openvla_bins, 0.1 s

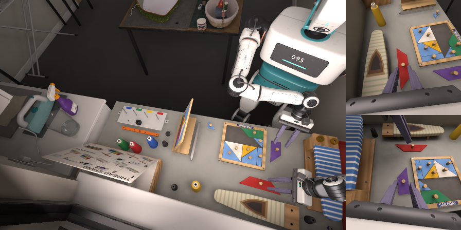R 553 143 919, -12 81 57, -87 -36 33, 42. L 456 322 833, -36 28 89, 30 -87 40, 30. Base. Camera 1013, -14 -46 -88

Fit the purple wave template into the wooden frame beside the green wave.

127 135 131 128 128 128 72 128 128 128 128 128 128 60 128 128 128
